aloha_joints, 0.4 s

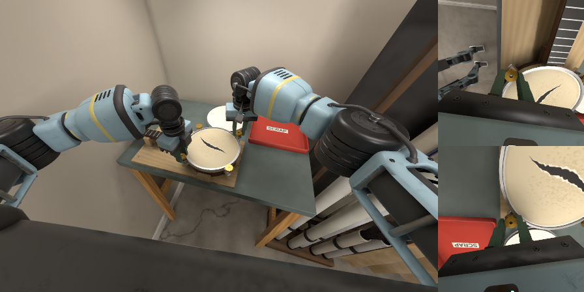R joints 107 -4 -90 40 -93 87 36, 620 -7 77, 0 1 -100, -14 99 0, 25. L joints 97 41 -78 107 80 -95 -42, 473 184 76, 0 -1 -100, 96 -28 0, 25. Torso joints 451. Base. Camera 165 11 500, 65 9 -75, 14 -99 0
[1.687, 0.716, -1.366, 1.860, 1.402, -1.655, -0.740, 0.23, 1.869, -0.066, -1.563, 0.705, -1.626, 1.518, 0.633, 0.22, 0.451, 0.000, 0.000, 0.000]

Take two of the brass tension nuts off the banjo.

[1.652, 0.712, -1.325, 1.858, 1.385, -1.687, 0.210, 0.17, 1.869, -0.063, -1.571, 0.711, -1.619, 1.511, -0.282, 0.18, 0.451, 0.000, 0.000, 0.000]
